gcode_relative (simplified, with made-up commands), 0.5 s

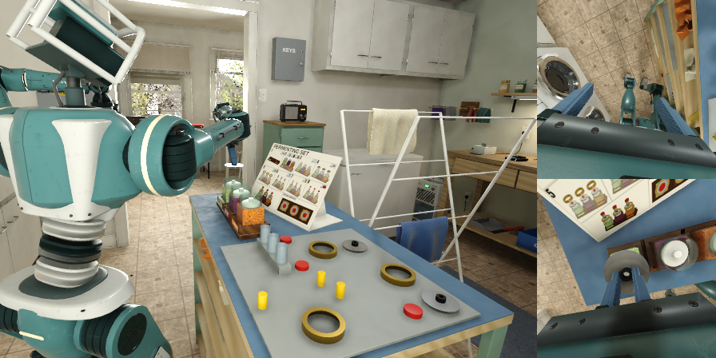R 638 -148 212, 11 -17 -98, -83 -55 0, 20. L 352 221 288, 0 0 -100, 0 -100 0, 110. Base. Camera -549 -591 469, 94 23 -25, 25 -97 3

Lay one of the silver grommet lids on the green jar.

T1 G91 G1 X4.3 Y-0.4 Z-15.8 A0.1 B0.0 C1.1 S0.0
